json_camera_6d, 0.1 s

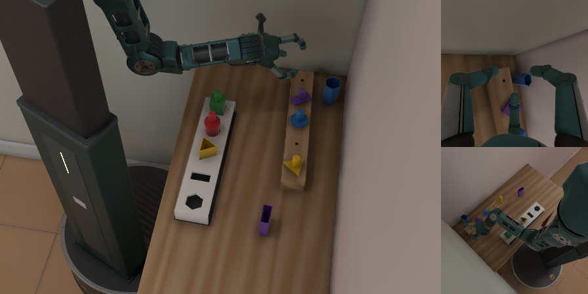R 204 -255 1769, 75 8 66, 59 35 -72, 65, tips 0 -41 152, 35 20 152, -35 20 153. Base. Camera 2247, 0 -56 -83
{"arm": {"position": [0.204, -0.255, 1.769], "rotation": [0.291, -0.933, -0.212, 0.595, 0.350, -0.724], "gripper": 0.065, "thumb": [0.000, -0.041, 0.152], "index": [0.035, 0.020, 0.152], "middle": [-0.035, 0.020, 0.153]}, "base": [0.000, 0.000, 0.000]}

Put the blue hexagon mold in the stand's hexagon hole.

{"arm": {"position": [0.218, -0.256, 1.760], "rotation": [0.291, -0.933, -0.212, 0.595, 0.350, -0.724], "gripper": 0.065, "thumb": [0.000, -0.041, 0.152], "index": [0.035, 0.020, 0.152], "middle": [-0.035, 0.020, 0.153]}, "base": [0.000, 0.000, 0.000]}
